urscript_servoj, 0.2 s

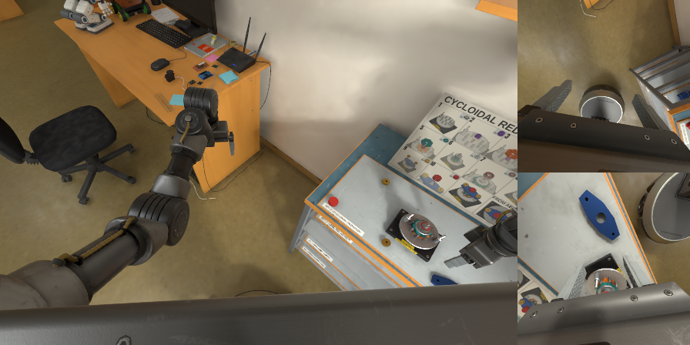R joints 68 90 -109 115 -52 -16 -96, 253 -551 120, 0 0 -100, -42 91 0, 68. L joints 38 -9 -12 68 3 -107 12, 621 121 149, 0 0 -100, 0 -100 0, 110. Torso joints 825. Base. Camera 119 -4 768, 55 -3 -83, -5 -100 0
servoj([1.1886, 1.5729, -1.9090, 2.0050, -0.9005, -0.2843, -1.6702]) # right
rq_move(98) # right
servoj([0.6702, -0.1519, -0.2124, 1.1789, 0.0532, -1.8643, 0.2091]) # left
rq_move(0) # left
set_torso([0.825])
set_base([0.000, 0.000, 0.0000])

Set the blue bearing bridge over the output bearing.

servoj([1.0766, 1.6135, -1.9945, 1.9717, -0.6863, -0.2945, -2.0734]) # right
servoj([0.6705, -0.1519, -0.2138, 1.1786, 0.0534, -1.8640, 0.2101]) # left
set_base([0.000, 0.000, 0.0001])
